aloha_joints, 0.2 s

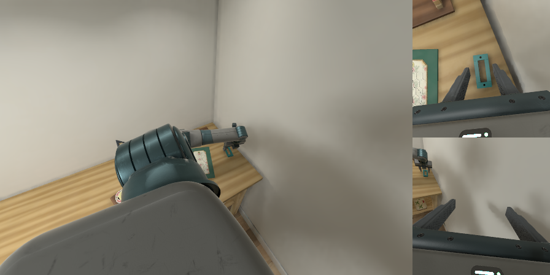R joints 70 46 -28 139 -101 90 15, 529 -142 641, 60 57 -57, 79 -52 31, 128. L joints 11 47 -20 83 26 -82 -88, 508 624 42, 5 38 -93, 99 -15 0, 58. Torso joints 923. Base. Head 66 46. Camera 88 75 849, 28 63 -72, 91 -41 0
[0.200, 0.825, -0.343, 1.444, 0.457, -1.435, -1.534, 0.45, 1.219, 0.797, -0.486, 2.425, -1.766, 1.566, 0.261, 1.00, 0.923, 0.000, 0.000, 0.000, 1.149, 0.801]

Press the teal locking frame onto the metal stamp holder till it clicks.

[0.207, 0.806, -0.355, 1.403, 0.442, -1.405, -1.539, 0.45, 1.219, 0.797, -0.486, 2.426, -1.766, 1.567, 0.261, 1.00, 0.923, 0.000, 0.000, 0.000, 1.147, 0.800]
